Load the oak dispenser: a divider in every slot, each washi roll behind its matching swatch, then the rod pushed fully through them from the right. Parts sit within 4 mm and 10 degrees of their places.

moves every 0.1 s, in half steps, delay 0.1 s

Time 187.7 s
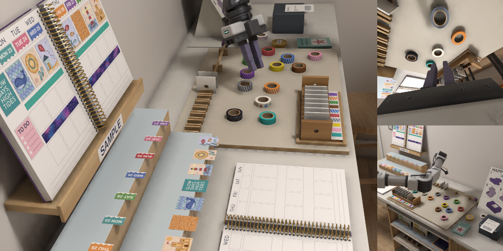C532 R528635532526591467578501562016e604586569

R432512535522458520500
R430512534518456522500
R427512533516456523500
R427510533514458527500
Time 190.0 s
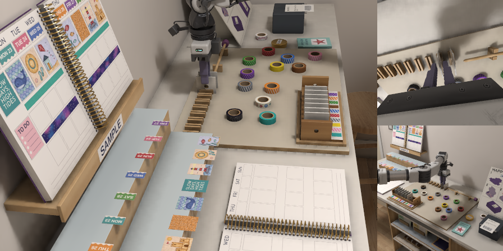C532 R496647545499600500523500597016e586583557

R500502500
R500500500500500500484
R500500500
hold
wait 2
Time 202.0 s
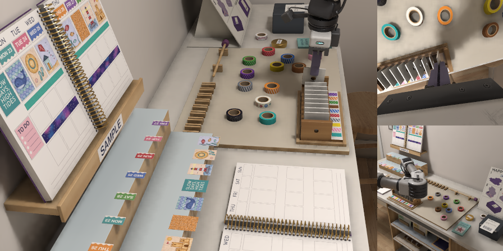C532 R567638524497599512526490596003e635576579

R499506498
R499504498
hold
R500500500
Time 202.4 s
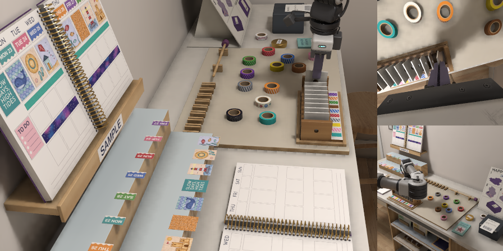C532 R568640524497599511526490596003e635576579

hold
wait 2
R500504500
R500506500502498499500
R500508500
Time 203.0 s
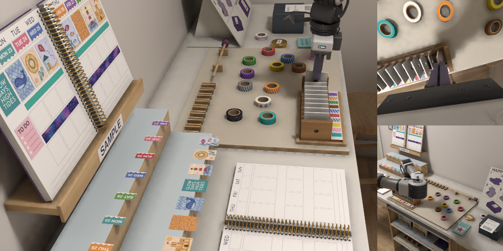C532 R568640524497599512526490596003e635577579

R498506501e501508502
R498504496e497514499
R498504492e493506499
R502504495e497502499
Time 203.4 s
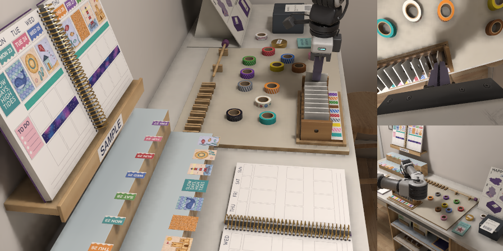C532 R567641524498599512525489596003e634578579

R506502499498502501500
R504502500
R503504501497500499500
R501504497496492497500
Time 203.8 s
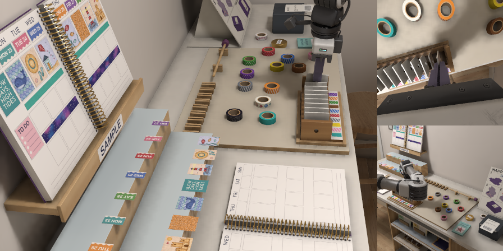C532 R568642524497599512526489596003e635578579

R500504496496488497500
R499506498491492496500
R497506504486500494500
R497506504488502495500
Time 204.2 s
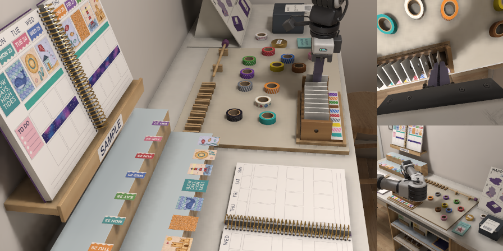C532 R568642524498600508521493598003e636579579

hold
R500500500
hold
R500500500
R500506500496500500500
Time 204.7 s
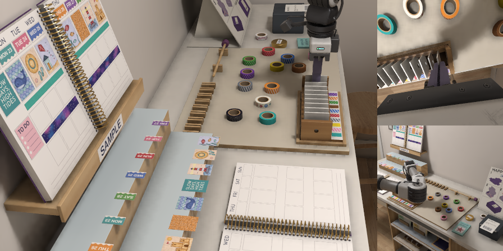C532 R567643524500600504521496598003e637580579

R499512503491500500500
R499512503
R500508500497500499510
R500504500
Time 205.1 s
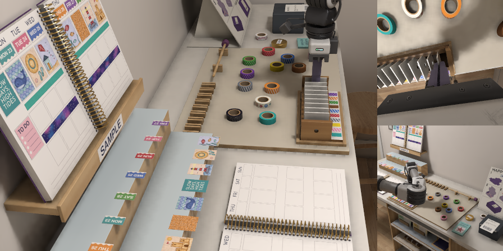C532 R567645525500600500521500598003e639582580

hold
hold
hold
hold
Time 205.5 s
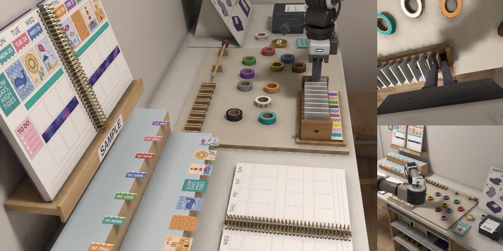C532 R567645525500600500522500598013e639582580

hold
hold
hold
hold
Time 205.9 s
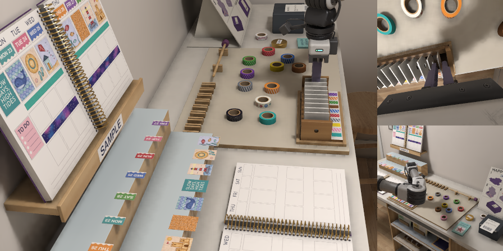C532 R567645525500600500522500598013e639582580

R500480500
R500460500500502500500
R495458496498504496500
R486468491495506491500
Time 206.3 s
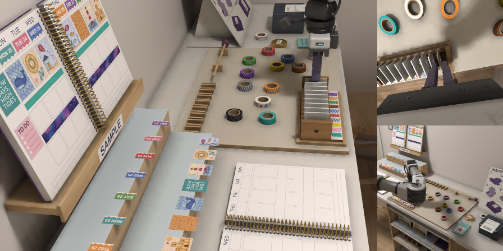C532 R567640524500600500523500597013e639580580

R466480482490514480500
R450488469485522472500
R439494460483524466500
R436498459482526464540
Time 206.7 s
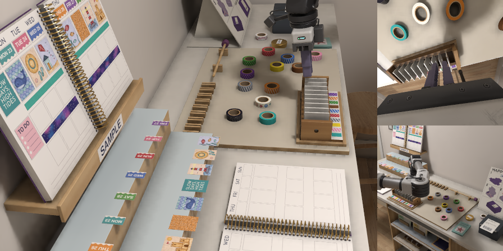C532 R559636520515598491534503594013e627578578

R437510461482526464540
R440522461482526464540
R439536460480526465540
R439544460483526466528
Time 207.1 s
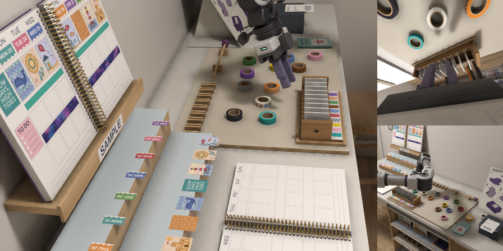C532 R546638511536589473552504585033e607583571

R442546462483526468500
R449542468485522472500
R467532479491516482500
R484520490496508493500
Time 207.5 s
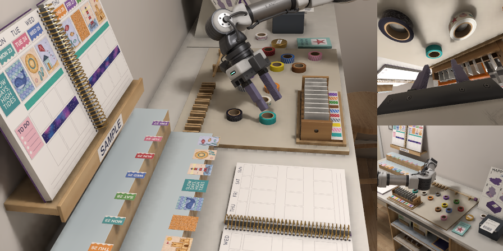C532 R534647504549576456567500575054e592592560

R495508498
R498504501
hold
hold
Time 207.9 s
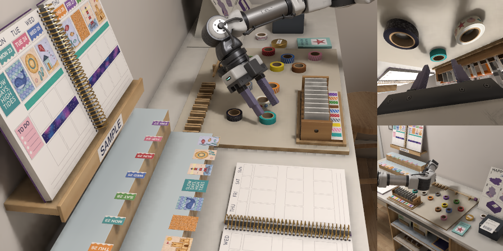C532 R533649503549574455568500573054e590594558

hold
R500508500
R500518500
R500528500
R498532501
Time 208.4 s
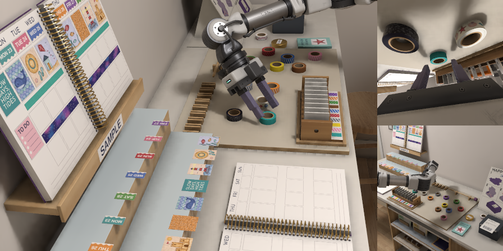C532 R533651503549575455568500573054e590595558

R497526499
R500514500
R500506500
R500504500500500500483
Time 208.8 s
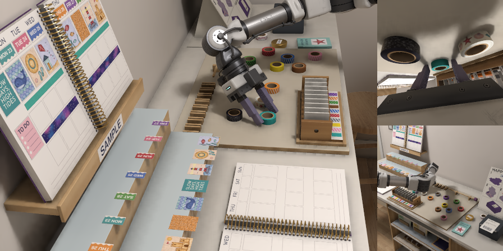C532 R533655503549575455568500573054e589597557

hold
hold
hold
hold
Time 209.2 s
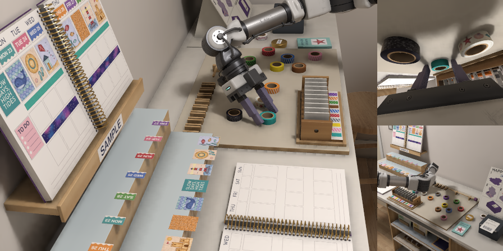C532 R533655503549574455568499573046e589597557

hold
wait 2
R502492499
R501476497501502502500
R507460492511508503500
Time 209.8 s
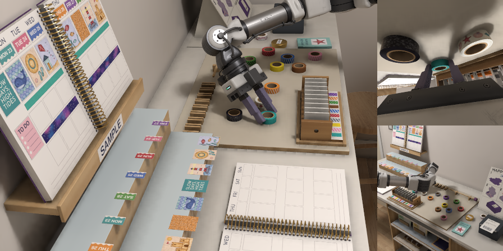C532 R533655503549575455568500573041e589597557

R515454485522516507500
R521454480532522510500
R524456476538526512500
R526458476540528511500
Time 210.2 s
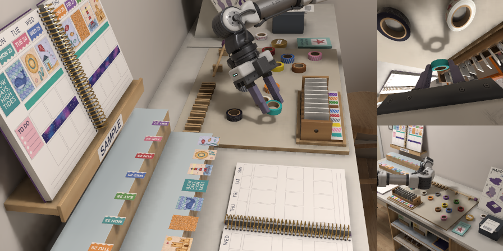C532 R536645500539585464577492563041e593590562

R526460476540528511500
R526458476540530511500
R526458476540530511500
R527464477540528513500
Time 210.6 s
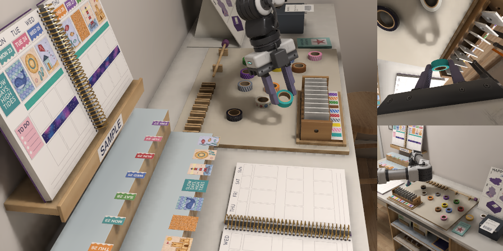C532 R542637494525595483589484542041e595575564

R527474477540528513500e477438478
R527488475540528511500
R526498476540528511500
R526504476540528511500
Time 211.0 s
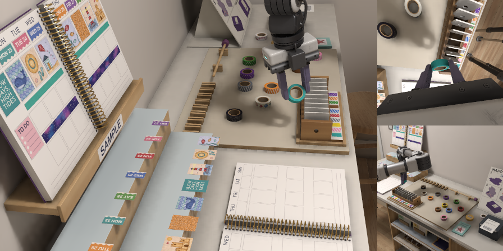C532 R548632489516598507597483518041e590561560

R526504476540530513500
R527504475540530513500
R527502475540528511500
R526504476537526510500
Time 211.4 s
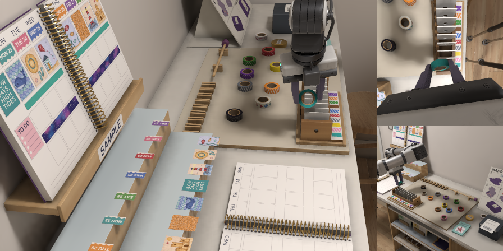C532 R553633484511594533599491494041e579552547

R523504479534524509500
R518506486523516506500
R510508493511508503500
hold
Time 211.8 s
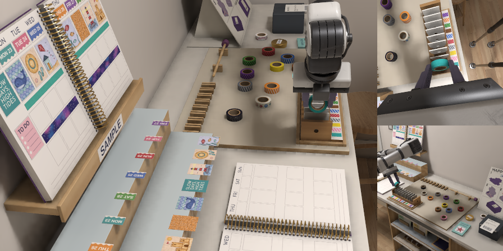C532 R557634480511586550598500478041e570550533

R500504500
hold
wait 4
R496498497500500500508
hold
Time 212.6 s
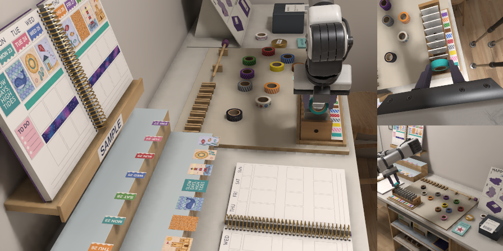C532 R558635480511586550598500478041e570550532

R496504502
R500514509
R501522506498502501500
R502522499494502501500
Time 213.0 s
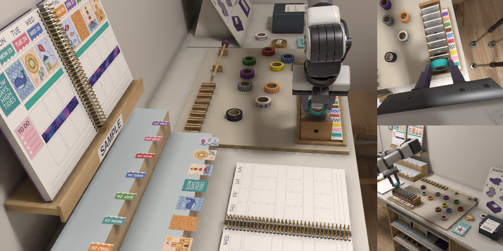C532 R557636481511586550598500478041e569551532

R499518494484500504500
R498514492472500508500
R498508492464500509500
R498504492460500509500
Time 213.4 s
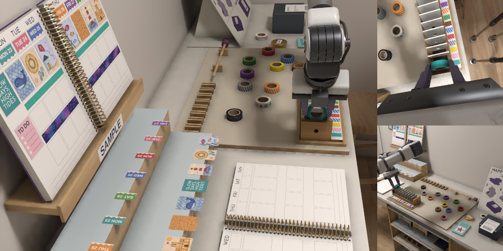C532 R557640480509591541597500477041e572553538

R499504494460500509500
R499504498463500508500
R500504500470500507500
R500506500476500506500
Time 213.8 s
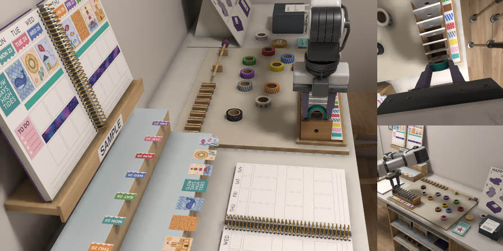C532 R557641479503599514597500477041e583557553

hold
hold
R500500500500500500500
hold
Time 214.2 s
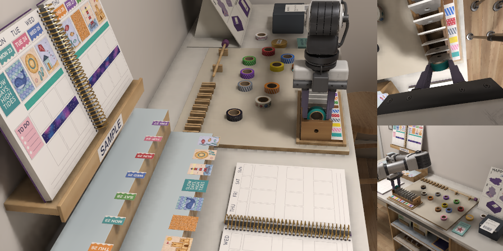C532 R557642479501600504597500478041e588560558

hold
R501502502496500500500
R503502505492500502500
R503504505
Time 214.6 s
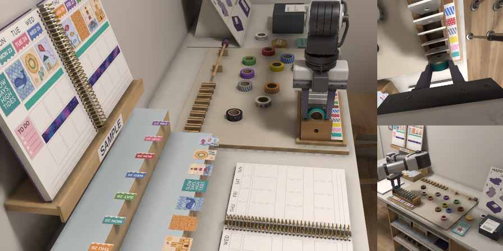C532 R557642479501600503597500478041e589560559

R501506502
R500506500
hold
hold
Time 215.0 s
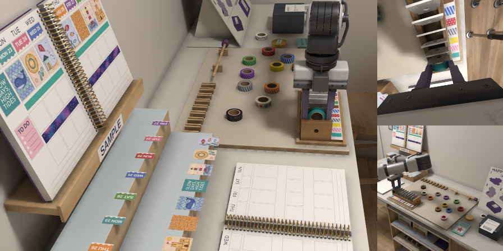C532 R557643480500600500597500478041e591562561

hold
hold
R500500500500500500534
hold
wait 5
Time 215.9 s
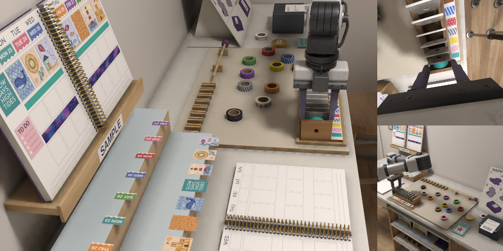C532 R557643480500600500597500478060e591562561

hold
hold
hold
hold
R500486500
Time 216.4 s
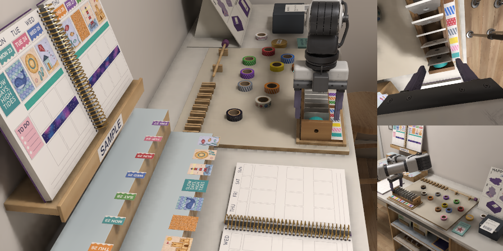C532 R557643480500600500597500478075e591562561

R498472501
R502468512498500501500
R506472529494500501500
R514480562488500502500
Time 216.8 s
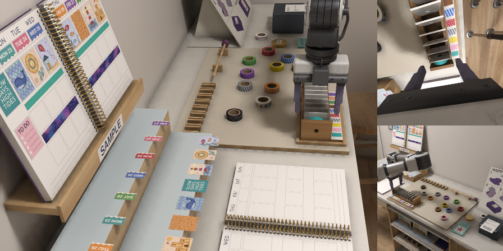C532 R557639481499600500597500478075e593559562

R521488593482500505500
R526494611480500506500
R526496615479500504500
R526496615478500505500
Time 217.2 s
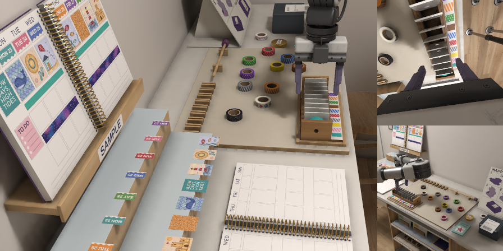C532 R561636498497599488597500478075e618561575

R526496615478500505500e651544519
R527498614480500506500
R526500615480500506480
R526506615479500504500
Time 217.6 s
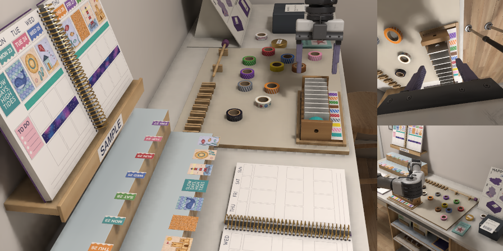C532 R567635522494596473597500477075e650569580

R525514613479500504500
R526524611479500504500
R526528611479500504500
R526530611480500506500
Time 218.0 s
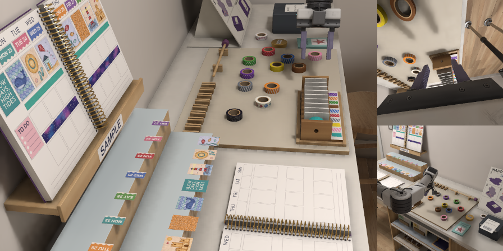C532 R572637546490590458597500477055e668578577

R526530611480500506500
R528530611479498504500
R527530610479498504500
R525530604481500503500
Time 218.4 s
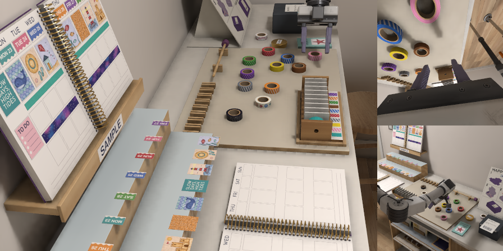C532 R578643570487582445597500477055e671587575

R521528593484500504500
R513522561490500503500
R506516529496500500500
R499508507
